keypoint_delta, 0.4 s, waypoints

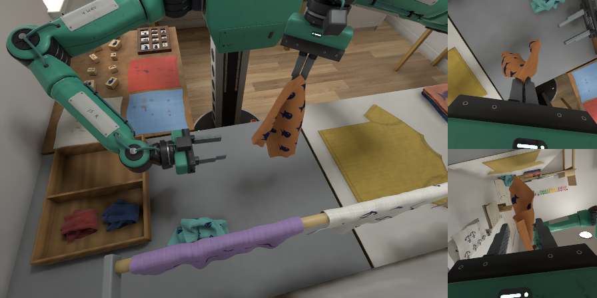R 1 479 302, 96 12 23, -24 0 97, 47. L 166 307 360, -9 98 -19, -91 -1 41, 2. Base. Camera 719, 2 85 52, 100 -3 0

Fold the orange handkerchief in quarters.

R500497497499496504501496495 L488500512513499491507499502
